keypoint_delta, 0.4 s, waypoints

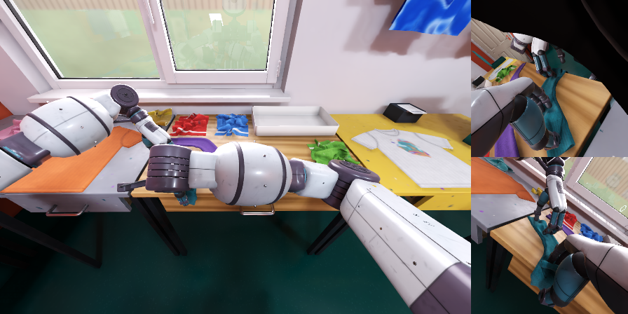R -169 441 321, -2 100 0, -17 0 99, 60, tips 22 18 154, 30 98 155, 6 99 154. L -293 441 481, 1 100 1, -92 1 40, 60, tips 21 -17 153, 30 -98 155, 6 -98 155. Base. Head 0 42. Camera 1224, 0 67 74, 100 0 0

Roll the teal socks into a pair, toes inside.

R489502490495499503506500496t500500500i500499500m500500500 L503502497499499504495500495t500500500i499500500m500500500 B500500500
